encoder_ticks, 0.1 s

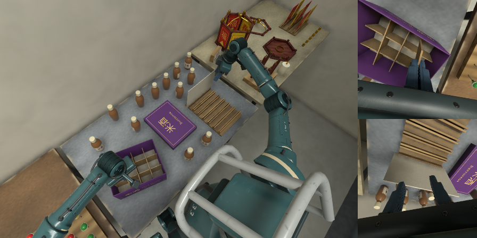R joints 79 52 -59 58 81 -95 -41, 581 -434 226, 17 17 -97, -71 71 0, 48. L joints 92 57 -86 125 94 -94 78, 364 204 205, 1 0 -100, -15 99 0, 2. Torso joints 368. Base. Camera 130 135 1008, 38 -29 -88, -54 -84 4
2949,2636,1379,2707,2975,970,1578,48,3092,2692,1070,3476,3115,982,2932,2,368,0,0,2048

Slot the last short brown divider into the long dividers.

2949,2636,1379,2708,2975,970,1578,48,3050,2705,1049,3482,3064,1015,2856,0,368,0,0,2048
